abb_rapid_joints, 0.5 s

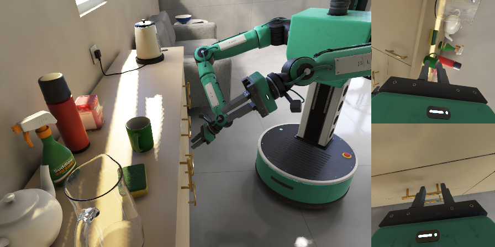R joints 73 42 -115 95 23 -79 127, 633 -355 512, 53 -52 -66, -70 -71 0, 40. L joints 109 22 -110 70 89 -23 -64, 866 30 963, 74 -51 -45, 37 -25 89, 20. Torso joints 408. Camera 1320 364 1318, -55 -62 -56, -71 70 -7
T_ROB_R: MoveAbsJ [72.6,42.0,-115.2,95.4,23.4,-78.9,126.9], vmax, fine, tool0;
T_ROB_R: g_MoveTo 40.1;
T_ROB_L: MoveAbsJ [109.4,21.6,-110.1,69.9,88.5,-23.2,-64.3], vmax, fine, tool0;
T_ROB_L: g_MoveTo 20.3;
Set_torso [408.0];

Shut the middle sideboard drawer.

T_ROB_R: MoveAbsJ [78.0,49.8,-112.8,116.0,31.7,-87.7,126.1], vmax, fine, tool0;
T_ROB_R: g_MoveTo 80.1;
T_ROB_L: MoveAbsJ [109.4,21.6,-110.1,69.9,88.7,-23.3,-64.5], vmax, fine, tool0;
Set_torso [407.1];
